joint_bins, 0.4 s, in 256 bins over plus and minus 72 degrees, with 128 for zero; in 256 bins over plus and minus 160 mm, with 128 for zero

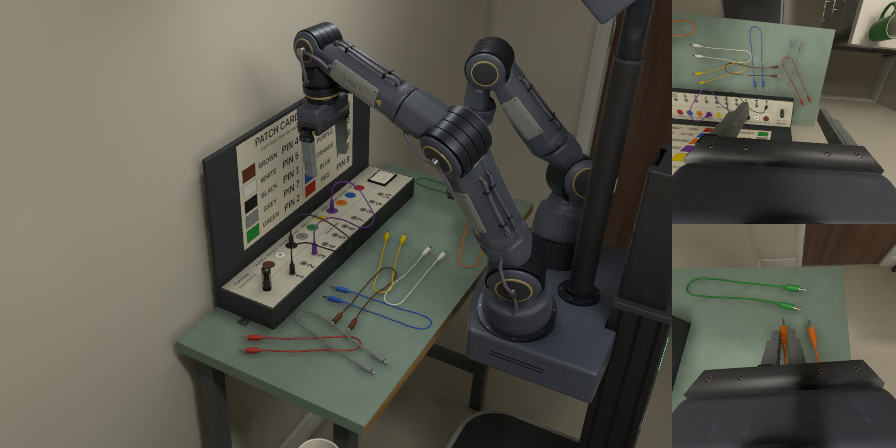R joints -37 51 -38 132 -77 35 -12, 337 -318 54, 8 -68 -73, -99 -11 -1, 10. L joints 15 17 34 63 -29 111 10, 434 282 433, -7 -1 -100, 1 100 -1, 100. Torso joints 518. Base. Camera -248 1397 1110, 43 -73 -53, -86 -51 0

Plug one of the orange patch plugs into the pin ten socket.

155 104 148 102 181 141 80 1 128 128 128 128 128 128 128 232 128 128 128 128
